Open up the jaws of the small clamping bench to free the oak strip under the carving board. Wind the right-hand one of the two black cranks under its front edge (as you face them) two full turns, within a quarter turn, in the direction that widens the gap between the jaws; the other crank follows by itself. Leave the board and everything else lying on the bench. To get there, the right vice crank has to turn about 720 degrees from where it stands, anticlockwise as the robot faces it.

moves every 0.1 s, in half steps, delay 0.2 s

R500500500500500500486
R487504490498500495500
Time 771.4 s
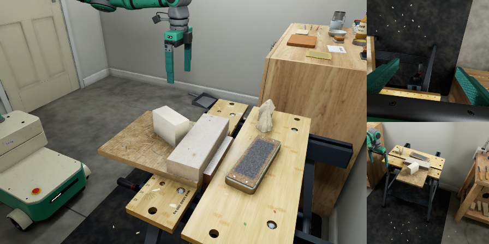C532 R496592480500600500543500590128e417527536

R467508472496500486480
R447514456495498481500
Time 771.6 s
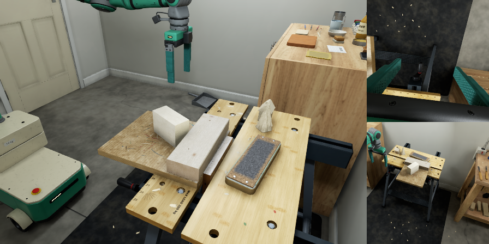C532 R494592478503600499543499590101e416528537

R435518445493498475486
R429522439492498473500e455558539
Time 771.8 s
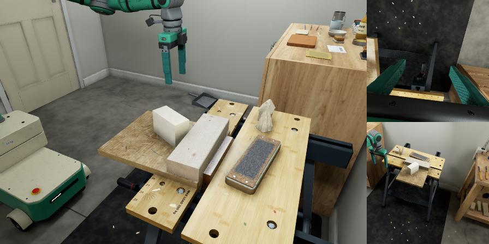C532 R488594473511599497543498590087e413533542

R427524438492498473485e457556531
R427526438492498473500e457560519
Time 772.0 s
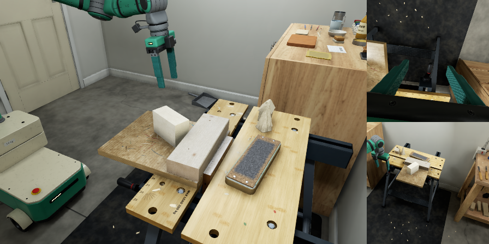C532 R482596468519598495542496591086e408540546

R428528436491498472486e457564510
R432530434491500472500e458562501
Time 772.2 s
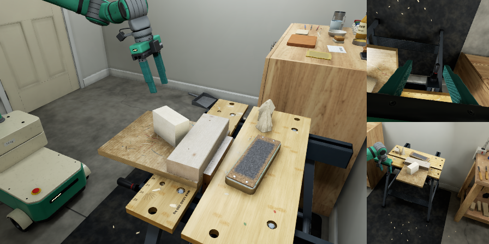C532 R474598462530595493540494591071e403546548

R434532433491500472486e461562492
R439534433492498470500e461564483
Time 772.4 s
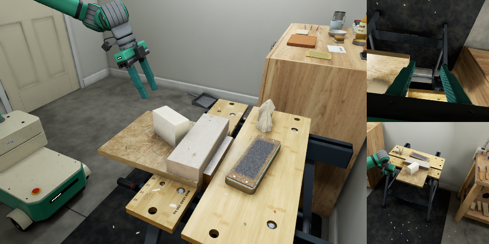C532 R466602454540591490539493592057e398553549

R443536431492498470486e461562476
R447538427491500472500e462562469
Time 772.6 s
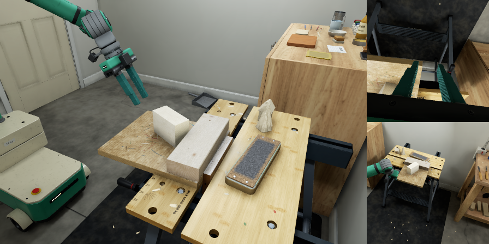C532 R460605447550586488538491592043e394560547

R453538425489502471486e461560467
R460540425490502469500e462556462
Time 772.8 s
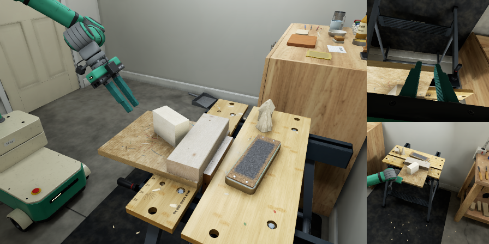C532 R454609440559579485537490593029e390567544

R466540421488502468485e465552457
R473538418485502469500e467550454
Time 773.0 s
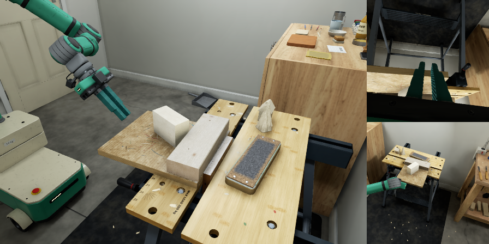C532 R449614431567572482536490593015e386573539

R481536416485502469500e467546449
R488534415485504469500e469542446
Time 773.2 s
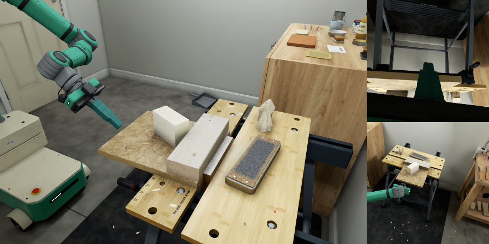C532 R446618422575562478535491593000e382578534

R494532414484504468500e471538442
R499530412483504470500e474534437
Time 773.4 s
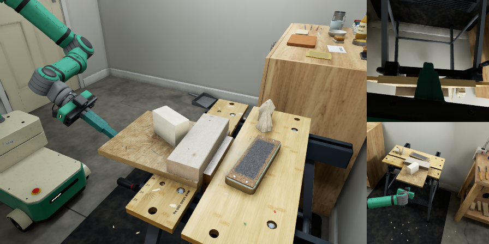C532 R445622413581552474535491593000e379583528

R503528410483506470500e477530432
R509524411483508470500e479524428
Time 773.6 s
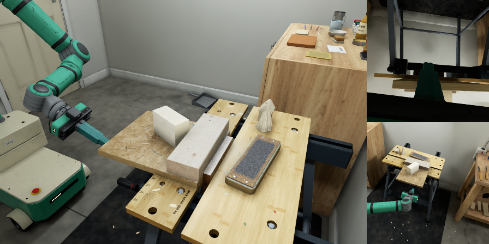C532 R444626401587538469536494593000e376587521

R512522410481508469500e484518422
R513520411480508470500e495510412
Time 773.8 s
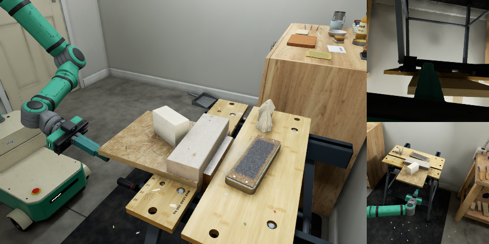C532 R445628393589529465537495593000e374590513

R515518412482508471500e497504404
R516512422484506475500e490502407
